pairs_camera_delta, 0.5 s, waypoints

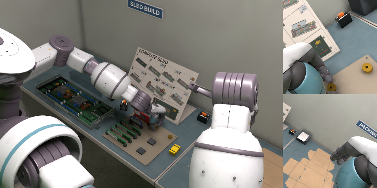R 251 113 857, -2 80 60, 67 -44 60, 119, tips 21 -14 152, 30 130 154, 6 130 155. L 79 168 1620, -4 80 60, -66 43 -61, 11, tips 22 -37 153, 23 -81 155, 8 -54 93. Base. Camera 1133, 2 -80 -60

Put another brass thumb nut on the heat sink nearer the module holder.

R: position x=+0 y=+0 z=+0 thumb thumb_x=+0 thumb_y=+0 thumb_z=+0 index index_x=+0 index_y=+0 index_z=+0 | L: position x=-1 y=+1 z=+0 rotation rx=-0.2 ry=-0.1 rz=+0.2 grip=-11 thumb thumb_x=+0 thumb_y=-8 thumb_z=-2 index index_x=+1 index_y=+9 index_z=-2 middle middle_x=+0 middle_y=+0 middle_z=-2 | base forward=+0 left=+0 turn_left=+0.0
